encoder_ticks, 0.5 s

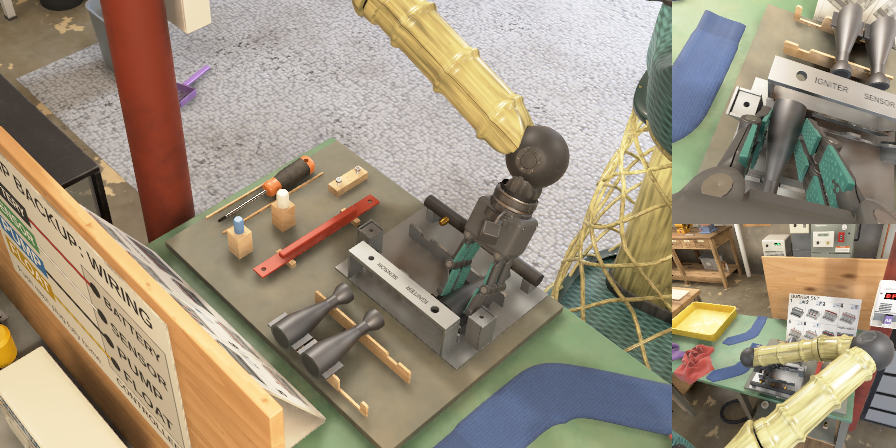R joints 110 54 54 134 54 72 103, 641 -229 68, 48 -12 -87, -25 -97 -1, 41. Torso joints 611. Camera 1481 71 1108, -59 -37 -72, -54 84 1
3302,2665,2666,3571,2657,2863,3217,41,611

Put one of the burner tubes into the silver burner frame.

3335,2672,2677,3578,2698,2876,3200,56,611
